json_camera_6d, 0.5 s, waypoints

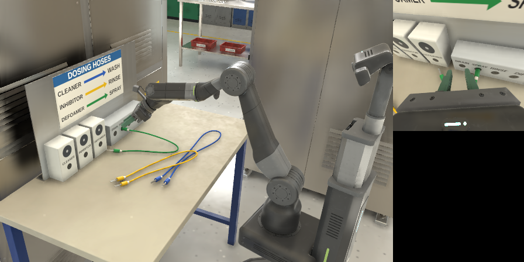R -306 -36 1638, -77 52 37, 11 -47 88, 30. Base. Camera 1693, 3 -88 -48
{"arm": {"position": [-0.306, -0.036, 1.638], "rotation": [-0.634, -0.711, -0.303, 0.107, -0.469, 0.877], "gripper": 0.030}, "base": [0.000, 0.000, 0.000]}

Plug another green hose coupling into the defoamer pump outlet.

{"arm": {"position": [-0.317, 0.017, 1.604], "rotation": [-0.546, -0.649, -0.530, -0.264, -0.467, 0.844], "gripper": 0.030}, "base": [0.000, 0.000, 0.000]}
